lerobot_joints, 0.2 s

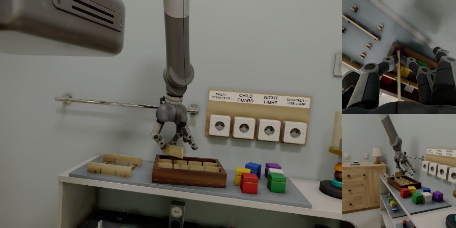R joints 1 61 6 92 34 14 3, 708 97 115, 28 23 -93, 74 -67 6, 0, tips 0 -12 175, 30 96 176, 0 9 177, -30 106 172. Torso joints 944. Camera -190 -338 323, 90 43 -9, 43 -90 7
{"j1.pos": 1.3, "j2.pos": 60.8, "j3.pos": 6.1, "j4.pos": 92.3, "j5.pos": 34.1, "j6.pos": 14.5, "j7.pos": 2.8, "grip.pos": 0, "thumb_x.pos": 0.0, "thumb_y.pos": -12.3, "thumb_z.pos": 174.6, "index_x.pos": 30.3, "index_y.pos": 95.6, "index_z.pos": 176.2, "middle_x.pos": 0.0, "middle_y.pos": 9.0, "middle_z.pos": 177.4, "ring_x.pos": -30.3, "ring_y.pos": 105.5, "ring_z.pos": 171.9, "t1.pos": 943.8}

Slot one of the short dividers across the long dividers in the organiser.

{"j1.pos": 3.3, "j2.pos": 61.3, "j3.pos": 4.7, "j4.pos": 91.7, "j5.pos": 39.8, "j6.pos": 9.3, "j7.pos": 8.6, "grip.pos": 0, "thumb_x.pos": 0.0, "thumb_y.pos": 9.5, "thumb_z.pos": 162.9, "index_x.pos": 30.3, "index_y.pos": 95.2, "index_z.pos": 176.4, "middle_x.pos": 0.0, "middle_y.pos": -26.2, "middle_z.pos": 155.8, "ring_x.pos": -30.3, "ring_y.pos": 109.2, "ring_z.pos": 169.3, "t1.pos": 943.8}
